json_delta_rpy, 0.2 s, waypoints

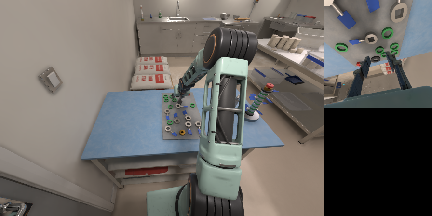R 683 -99 95, 57 -4 -82, 8 100 1, 54. Base. Camera 1 123 680, 70 -10 -71, -15 -99 0

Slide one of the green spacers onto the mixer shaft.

{"arm": {"position": {"x": 20.4, "y": 9.2, "z": -16.6}, "rotation": {"roll": -0.5, "pitch": -0.1, "yaw": -0.3}}, "base": {"forward": -0.1, "left": -0.2, "turn_left": 0.0}}
